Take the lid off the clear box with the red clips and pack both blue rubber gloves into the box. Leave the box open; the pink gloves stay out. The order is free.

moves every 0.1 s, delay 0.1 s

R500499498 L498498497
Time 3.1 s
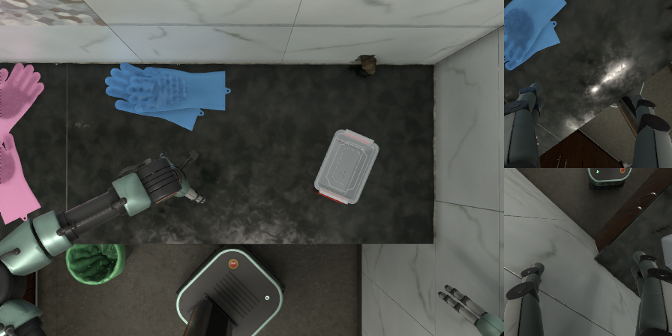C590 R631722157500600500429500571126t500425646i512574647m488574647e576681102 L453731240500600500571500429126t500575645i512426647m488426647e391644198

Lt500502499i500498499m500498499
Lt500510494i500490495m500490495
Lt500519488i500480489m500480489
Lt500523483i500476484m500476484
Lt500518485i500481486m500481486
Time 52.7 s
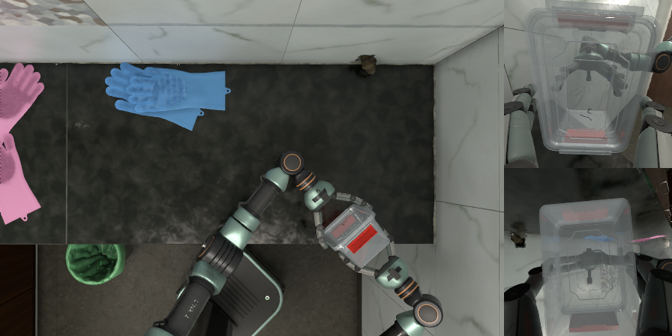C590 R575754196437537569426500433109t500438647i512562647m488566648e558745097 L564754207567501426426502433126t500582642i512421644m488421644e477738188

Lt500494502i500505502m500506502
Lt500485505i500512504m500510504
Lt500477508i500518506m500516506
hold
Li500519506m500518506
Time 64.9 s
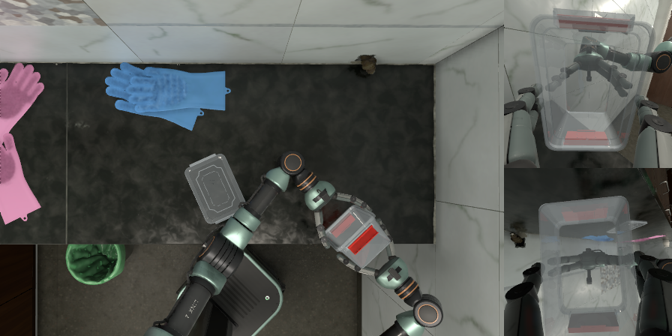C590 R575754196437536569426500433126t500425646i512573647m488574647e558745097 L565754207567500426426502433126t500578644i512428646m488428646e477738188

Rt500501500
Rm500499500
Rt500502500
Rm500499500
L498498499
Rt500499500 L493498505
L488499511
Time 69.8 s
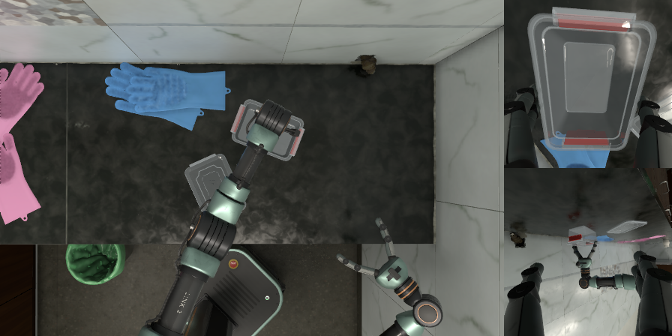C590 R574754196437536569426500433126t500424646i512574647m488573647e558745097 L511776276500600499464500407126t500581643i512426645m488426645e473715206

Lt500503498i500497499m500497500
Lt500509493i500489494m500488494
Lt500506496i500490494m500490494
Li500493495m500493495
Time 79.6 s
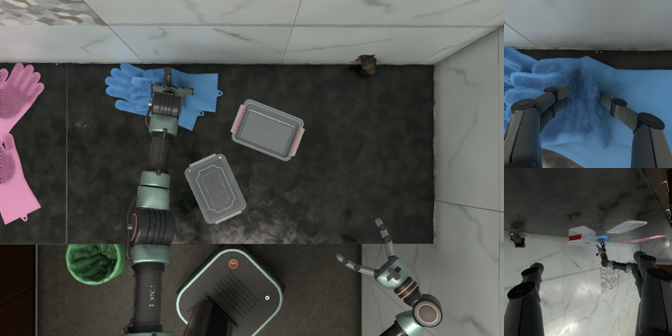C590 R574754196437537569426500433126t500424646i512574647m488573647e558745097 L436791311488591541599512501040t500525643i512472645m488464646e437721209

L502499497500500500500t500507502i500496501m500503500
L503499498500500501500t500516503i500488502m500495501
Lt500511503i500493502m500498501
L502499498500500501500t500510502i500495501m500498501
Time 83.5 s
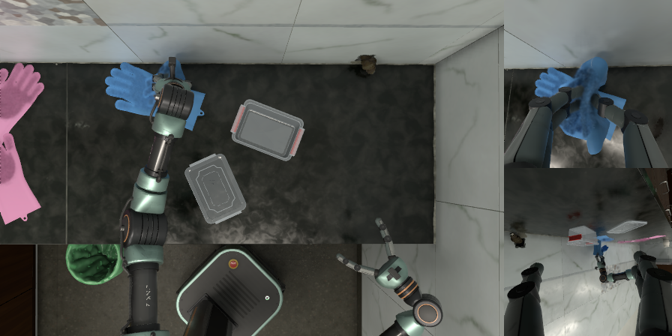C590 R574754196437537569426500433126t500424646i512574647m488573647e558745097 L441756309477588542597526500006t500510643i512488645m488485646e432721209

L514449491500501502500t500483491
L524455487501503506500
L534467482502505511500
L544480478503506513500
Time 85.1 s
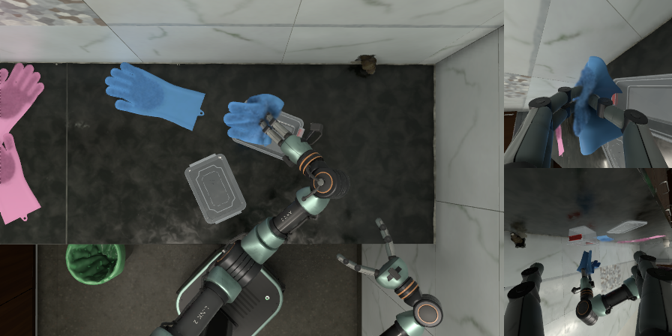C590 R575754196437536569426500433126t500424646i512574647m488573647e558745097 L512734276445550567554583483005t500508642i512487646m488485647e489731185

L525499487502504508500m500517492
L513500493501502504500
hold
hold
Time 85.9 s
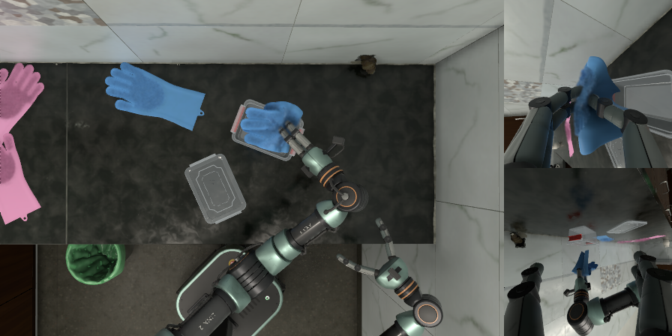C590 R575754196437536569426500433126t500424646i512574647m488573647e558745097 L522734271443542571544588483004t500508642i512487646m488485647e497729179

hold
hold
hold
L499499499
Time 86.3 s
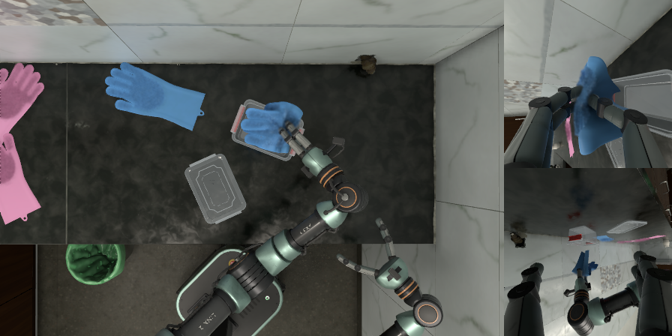C590 R575754196437536569426500433126t500424646i512574647m488573647e558745097 L522734271443542571544588483004t500508642i512487646m488485647e497729179

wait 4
L498506504
L497515510
L496523512500500500500
L496530511
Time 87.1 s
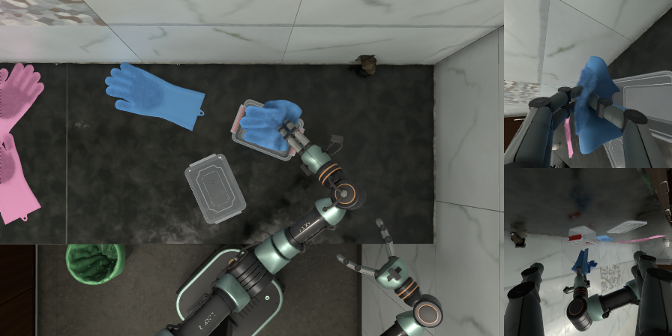C590 R575754196437536569426500433126t500424646i512574647m488573647e558745097 L521737274443542571544588483004t500508642i512487646m488485647e496729180

L496533505500500499500
L497536498
L498536494499501499500
L498535494498501497500
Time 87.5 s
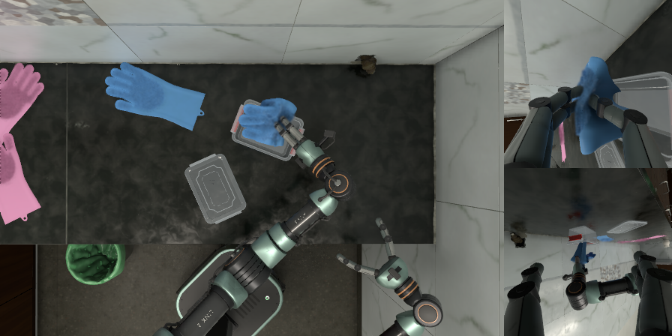C590 R575754196437536569426500433126t500424646i512574647m488573647e558745097 L520752277443543570545588483004t500508642i512487646m488485647e494729181

L496528497497500493500
L495522499494499489500
L494517501491498483500t500485493
L493514502489497480500i500517493
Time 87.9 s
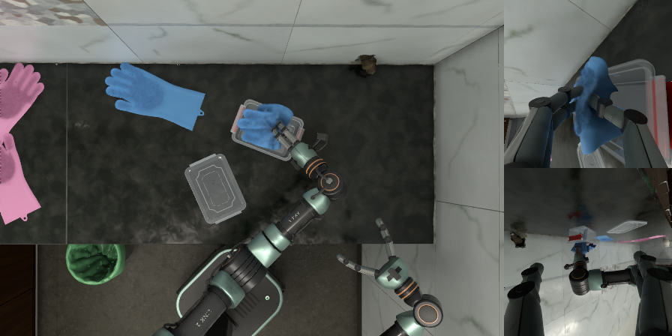C590 R575754196437536569426500433126t500424646i512574647m488573647e558745097 L519766275448552568554582479005t500508642i512487646m488485647e491733181

L493514502489497479500
L494515502490498480500m500518492
L496517501490498482500
L496519501490498483500t500483491
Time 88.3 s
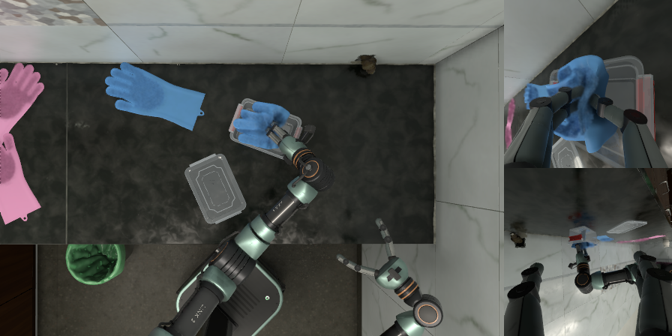C590 R575754196437536569426500433126t500424646i512574647m488573647e558745097 L517773276465575556576558471005t500509643i512488646m488485646e484736185

L496522500490499484500
L496525501490499486500
L496526501491499490500
L498518502495499493500
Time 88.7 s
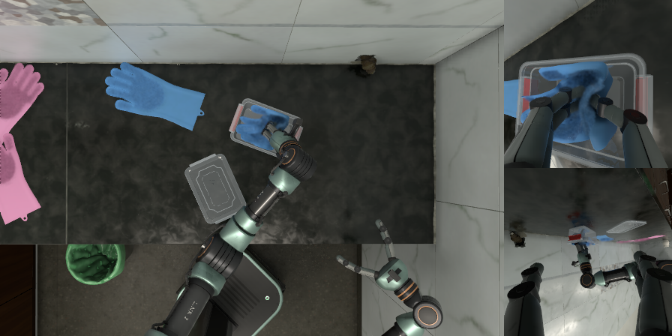C590 R574753195437536569426500433126t500424646i512574647m488573647e558745097 L517778276483587546587535466005t500510643i512489645m488485646e476737190

L499505499m500517493
hold
L499499497500500500500
L499500499
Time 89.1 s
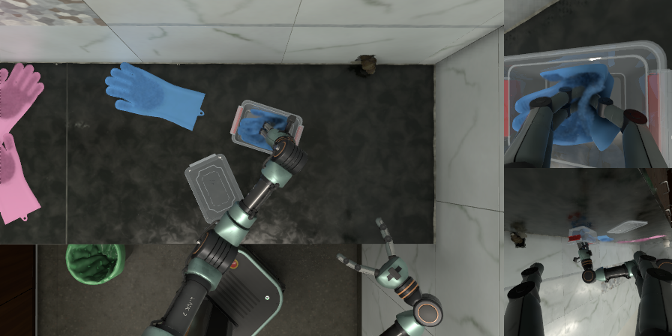C590 R575754196437536569426500433126t500424646i512574647m488573647e558745097 L517785277491591539590524465005t500510643i512489645m488486646e473737191

hold
hold
hold
L498498499500499500500
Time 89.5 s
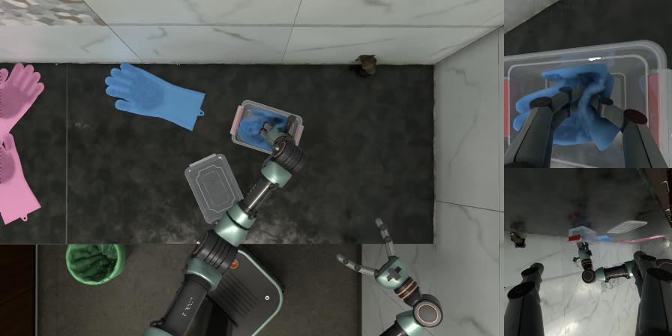C590 R574754196437536569426500433126t500424646i512574647m488573647e558745097 L517785277491592539590524465005t500510643i512489645m488486646e473737191

L497496499t500491495i500507497m500509496
L497494499t500508500i500493500m500495499
L497493500t500520502i500482501m500485500
L498492500t500521503i500481502m500484501
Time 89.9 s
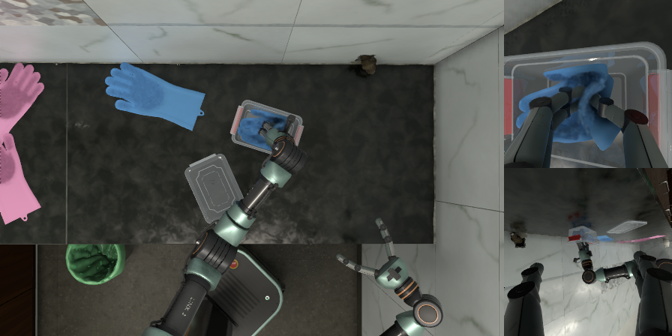C590 R575754196437536569426500433126t500424646i512574647m488573647e558745097 L516784277491592539591524465008t500511643i512488645m488485646e473737191

L498492499t500520502i500485501m500488501
L498493499t500513500i500494500
L498492499t500509500m500499500
L499487499t500504500
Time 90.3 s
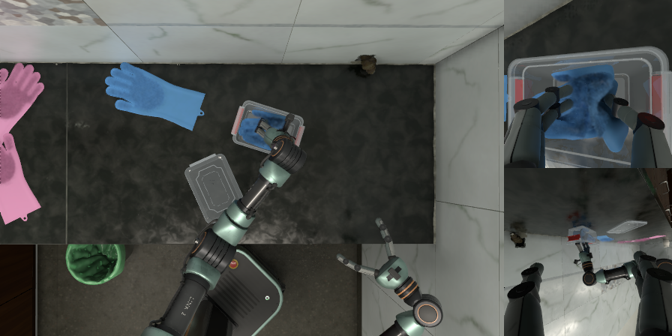C590 R574754196437536569426500433126t500424646i512574647m488573647e558745097 L515781277491592539591524465047t500534646i512470646m488470647e472737191

L500482499t500497500
L500479499t500494500
L499476498t500502500i500492500m500492500
L499471496t500511500i500485500m500485500
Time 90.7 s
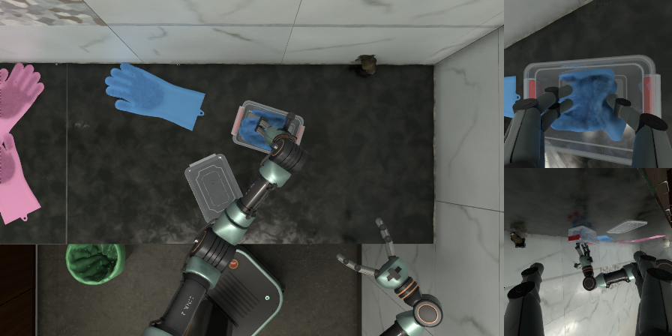C590 R575754196437536569426500433126t500424646i512574647m488573647e558745097 L515774278491592539591524465048t500535646i512470646m488470647e472736192

L499465495t500512500m500486500
L497461495
L492460496t500502500i500497500m500497500
L477470502500500499500t500509500i500491500m500491500
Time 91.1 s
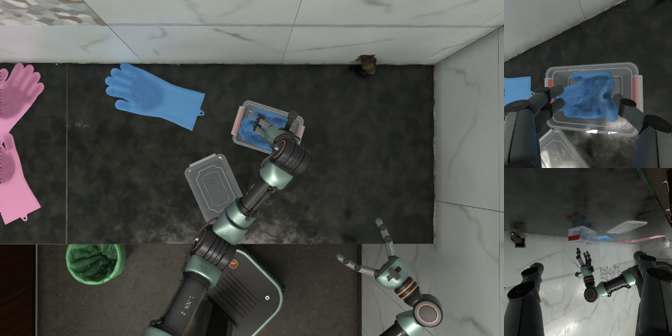C590 R574754196437536569426500433126t500424646i512574647m488573647e558745097 L515761276491592539591524465072t500545646i512456646m488456647e473734194

L461485508500501497500t500513500i500486500m500486500
L451497512500501496500i500488500
L449502514501500497500
L449503514501500497500
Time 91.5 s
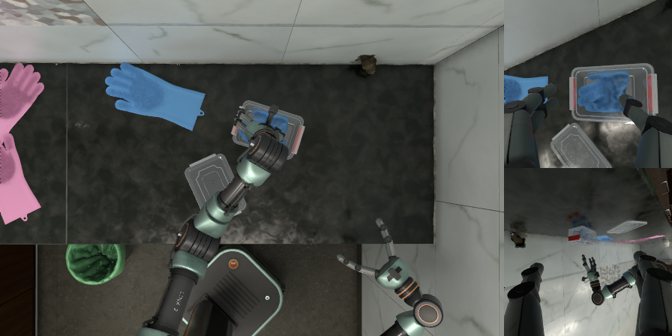C590 R575754196437536569426500433126t500424646i512574647m488573647e558745097 L500753279494592540591521465095t500557646i512444647m488444647e459734199

L449503513501500497500
L450503513501500496500
L449504514501501496500
L449506513500501497500
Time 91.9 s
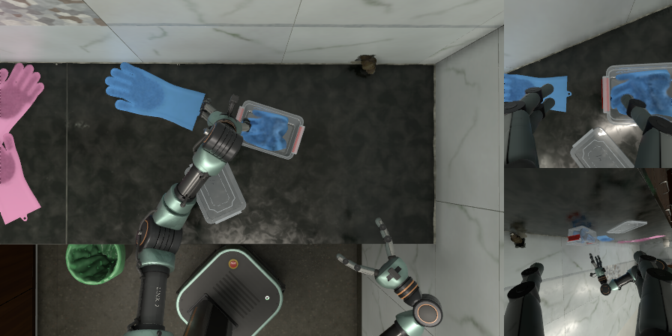C590 R574754196437536569426500433126t500424646i512574647m488573647e558745097 L478755286499591541592517465099t500559646i512442647m488442647e435732202

L449509513500500497500
L451512513501500496500
L452515513501501496500
L454519512501501497500
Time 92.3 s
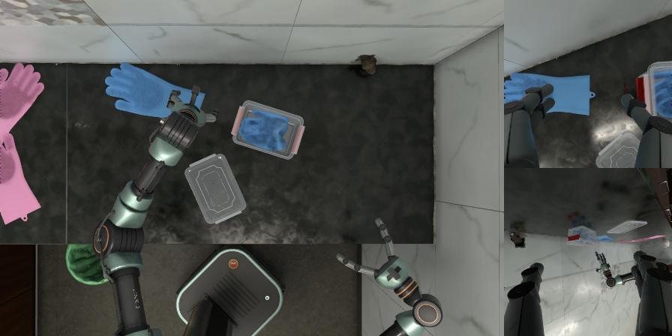C590 R574754196437537569426500433126t500424646i512574647m488573647e558745097 L456759293504591541593512464099t500559646i512442647m488442647e413723202

L455522511501500497500
L455524511501500497500
L455524511501500497500
L459523510501500498500
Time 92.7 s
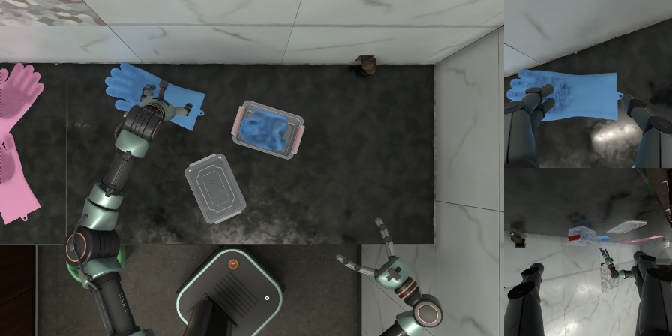C590 R574754196437536569426500433126t500424646i512574647m488573647e558745097 L436769299509590542593508464099t500559646i512442647m488442647e402716199

L462522509501501498500
L471517507
L482510504501500499500
L491504500
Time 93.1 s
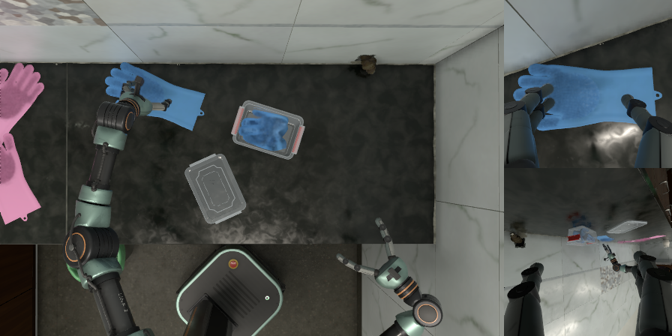C590 R574754196437537569426500433126t500424646i512574647m488573647e558745097 L420779304512590543593505463099t500559646i512442647m488442647e403717199

hold
hold
hold
hold
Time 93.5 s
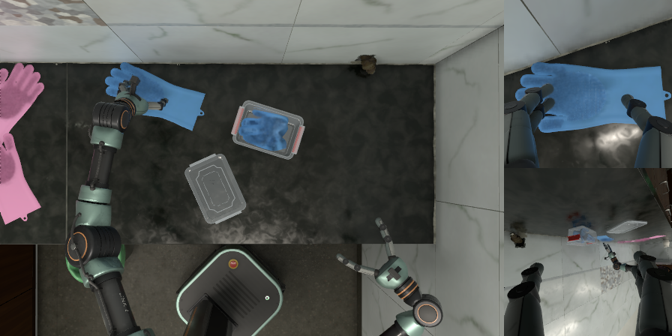C590 R574754196437536569426500433126t500424646i512574647m488573647e558745097 L417780304513589543593505463099t500559646i512442647m488442647e403717200

hold
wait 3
L500507501
L501516503500500501500
L503521504
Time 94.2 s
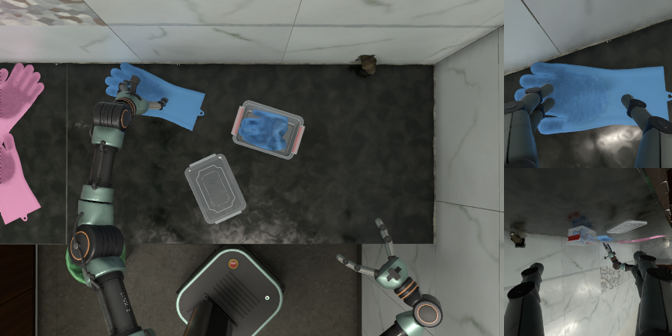C590 R574754196437537569426500433126t500424646i512574647m488573647e558745097 L417783305512589543593505463099t500559646i512442647m488442647e405718200

L503519503
L502515501501500501500
L500510499
L499505497
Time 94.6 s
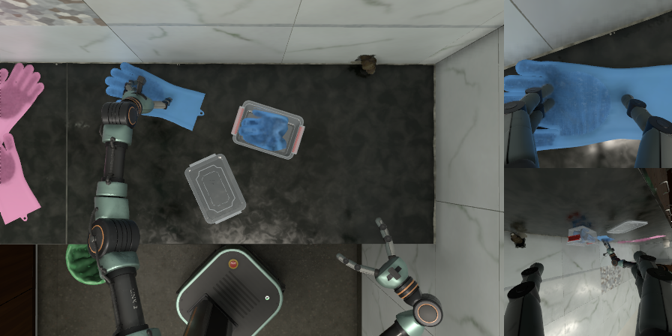C590 R575754196437537569426500433126t500424646i512574647m488573647e558745097 L418791307512589543593506463099t500559646i512442647m488442647e414722203

hold
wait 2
L500499498t500501500
hold
hold
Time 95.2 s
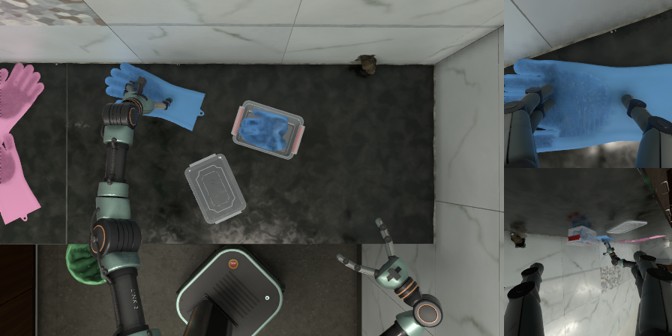C590 R574754196437536569426500433126t500424646i512574647m488573647e558745097 L418792307511589544593507463100t500559646i512442647m488442647e414722203

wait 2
Lt500497500i500503500m500503500
Lt500492501i500506501m500505501
L500500498500500501500t500483501i500513501m500513501
Lt500473500i500519501m500521501
Lt500473498i500518499m500521500
Lt500478497i500514499m500519499
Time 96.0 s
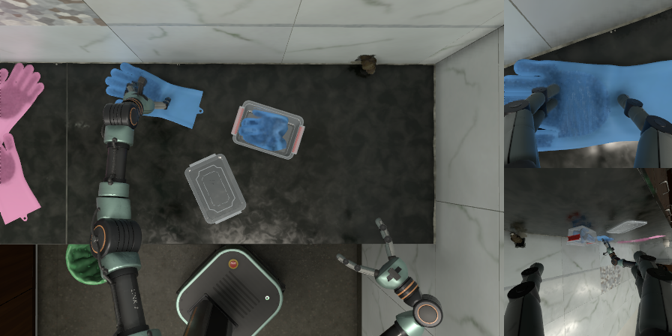C590 R574754196437536569426500433126t500424646i512574647m488573647e558745097 L418792306511589544593507463080t500548647i512454648m488449647e415722203

Lt500485496i500512498m500518498
Lt500484496i500516497m500524496
L502500497500500501500t500491498i500511498m500520497
Lt500497500i500505499m500514498
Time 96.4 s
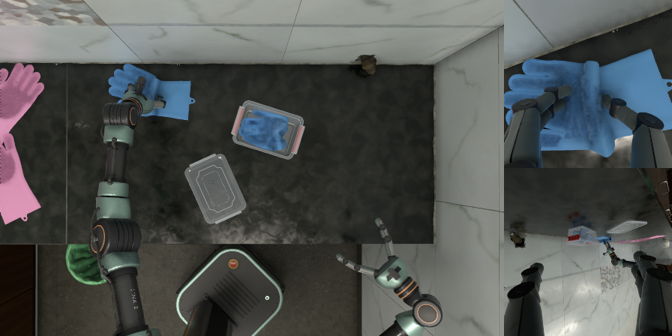C590 R574754196437537569426500433126t500424646i512574647m488573647e558745097 L418792307510589544593508463040t500524643i512472646m488463646e415722203

Lt500505502i500496501m500504500
Lt500508503i500494502m500501501
L502500498501500500500t500517503i500485502m500492501
L501500498t500510502i500494501m500498501
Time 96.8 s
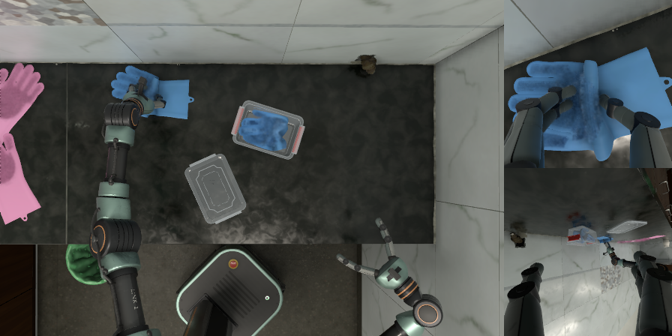C590 R574754196437536569426500433126t500424646i512574647m488573647e558745097 L418792307509589544592509463033t500523643i512475645m488470646e414722203

Lt500511501i500494500m500494501
L500500498500500501500t500505500i500501500m500498501
L501500498
Lt500498500i500504500m500503500
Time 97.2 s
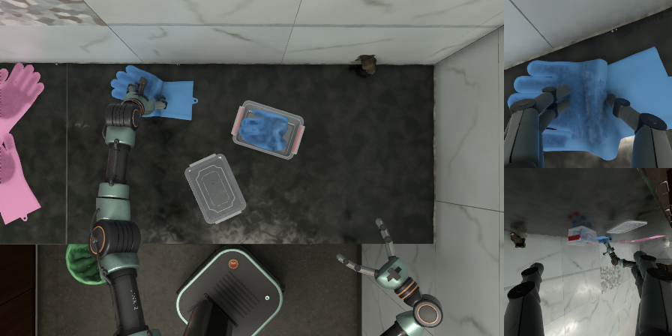C590 R574754196437536569426500433126t500424646i512574647m488573647e558745097 L418792306508589545592511463052t500535645i512466647m488466646e414723202

L501500498501500501500t500492499i500506499m500506499
Lt500482496i500512497m500514497
L500500498501500502500t500475492i500517495m500520495
Lt500478493i500516496m500520495
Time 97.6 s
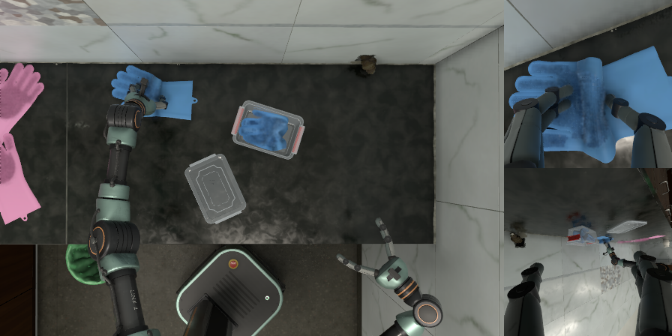C590 R574754196437536569426500433126t500424646i512574647m488573647e558745097 L418792306507589545592512463041t500529644i512473645m488469646e413723202

L501499498501500501500t500485495i500513497m500517496
L501498498501500502500t500493499i500508499m500512498
Lt500497501i500505500m500508499
L501499498500500501500t500501503i500502502m500503501
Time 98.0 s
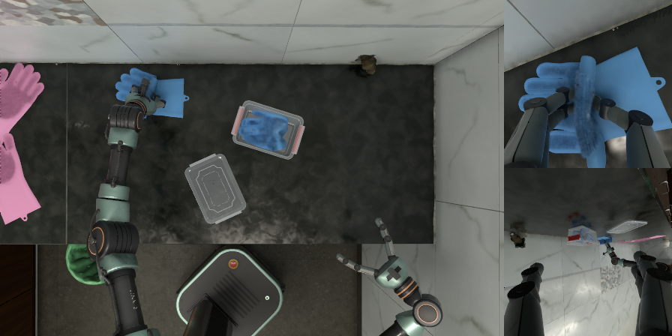C590 R574754196437537569426500433126t500424646i512574647m488573647e558745097 L418792306504589546592515463005t500509639i512487642m488486643e413724201

Lt500503503i500500502m500500502
Lt500496499i500506499m500506499
Lt500487495i500513496m500512496
Lt500486494i500513495m500513495
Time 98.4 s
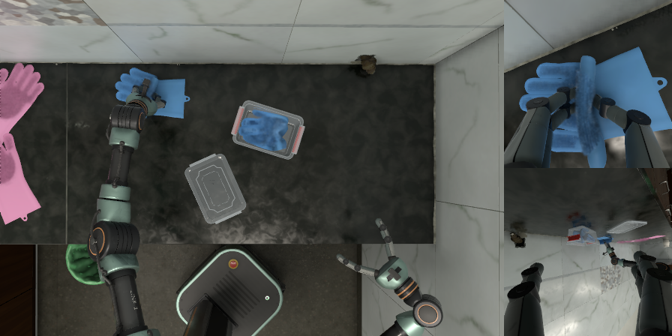C590 R574754196437536569426500433126t500424646i512574647m488573647e558745097 L418792306503589546592516463006t500511642i512487645m488487644e413724201

Lt500486494i500512495
Li500512495m500513495
hold
Li500513495
hold
Lt500486493m500514495
L500495499
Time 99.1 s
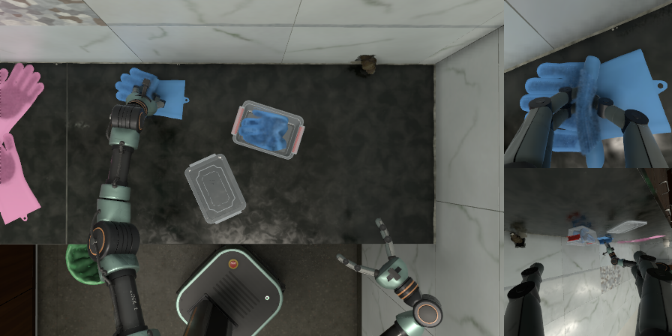C590 R574754196437536569426500433126t500424646i512574647m488573647e558745097 L418792306503589546592516463003t500509642i512489644m488488644e413724201

L500487499
L500478499
L500472498501500500500t500485493i500513495m500514494
L503466496501500501500
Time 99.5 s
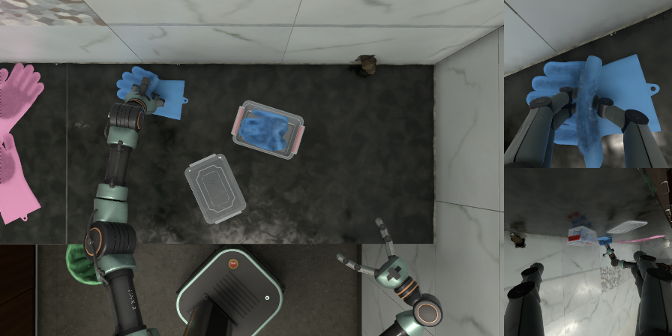C590 R574754196437537569426500433126t500424646i512574647m488573647e558745097 L418787307503589546592516463002t500509642i512490644m488489645e410722201

L505459495
L508453495501500502500i500514494m500515494
L510448495501500503500t500484492
L511446495
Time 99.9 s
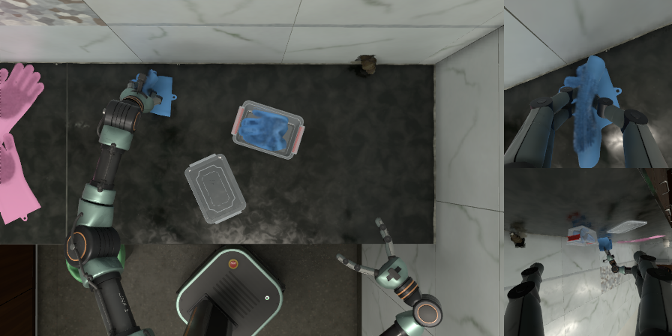C590 R574754196437536569426500433126t500424646i512574647m488573647e558745097 L421771306501588547591518464002t500509642i512490645m488489645e402715200

L511446494500500502500
L513445493501500503500
L516446492501499503500
L524456490501499505500
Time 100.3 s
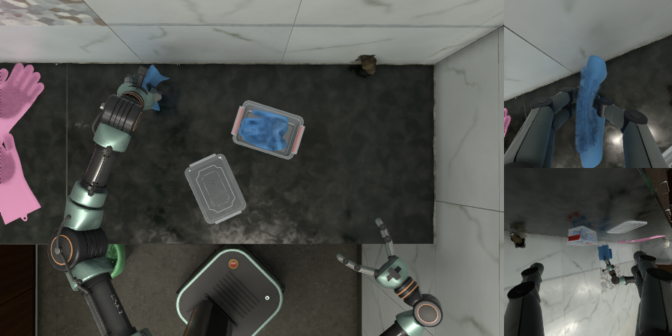C590 R574754196437537569426500433126t500424646i512574647m488573647e558745097 L426748304497587548591523464002t500509642i512490645m488489645e399706201

L537466486503500509500
L548480483504499512500m500516493
L552491482504499513500
L554497481504499514500
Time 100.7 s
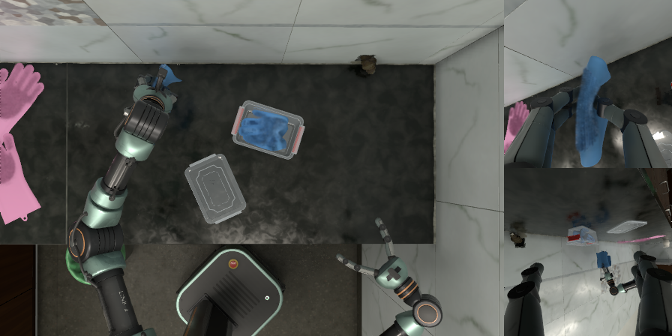C590 R574754196437537569426500433126t500424646i512574647m488573647e558745097 L440734299487585551588534466002t500508642i512490645m488488646e410713205

L554500481504498514500
L552500481504498513500
L551500481504499513500i500515493
L551500481505499513500
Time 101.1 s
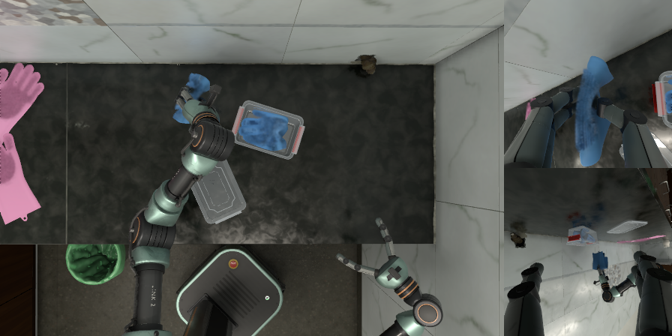C590 R575754196437537569426500433126t500424646i512574647m488573647e558745097 L463733292470578555580552470002t500508642i512490645m488488646e439729205

L553500480505499514500
L553499480504498514500
L552499481504498513500
L552500482505499513500
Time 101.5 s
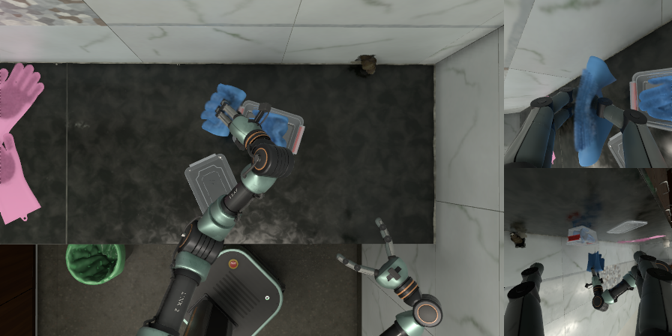C590 R574754196437537569426500433126t500424646i512574647m488573647e558745097 L486734284455567559568568475001t500508642i512490645m488488646e468734196

L552500481505499514500
L550500482504499513500
L547499483504499512500
L539499485504500510500
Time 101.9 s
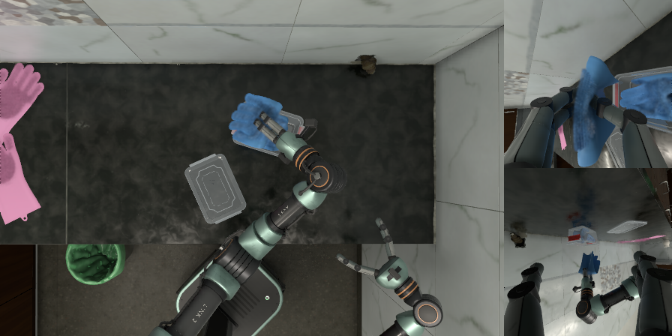C590 R575754196437536569426500433126t500424646i512574647m488573647e558745097 L509734277442553561554582480001t500507641i512489646m488488646e490728186

L528500489503500507500
L515500493502500504500
hold
hold
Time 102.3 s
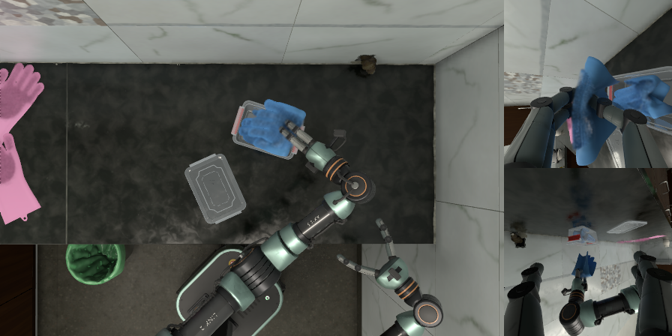C590 R575754196437536569426500433126t500424646i512574647m488573647e558745097 L522734272436543563544588485001t500507641i512489646m488488646e500720183

hold
hold
hold
hold
L498499499
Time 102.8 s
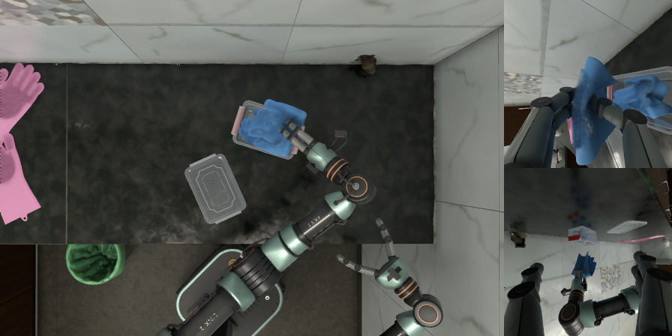C590 R575754196437536569426500433126t500424646i512574647m488573647e558745097 L522734272436543563544588485001t500507641i512489646m488488646e500720183

hold
L498499499
hold
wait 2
L497507499499499501500
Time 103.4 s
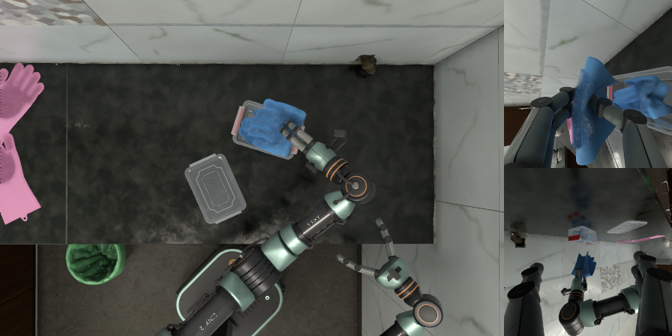C590 R575754196437536569426500433126t500424646i512574647m488573647e558745097 L522734272436543563544588485001t500507641i512489646m488488646e500720183

L495516500499498501500
L493523500499498500500
L493527499499498500500
L493526496499498500500
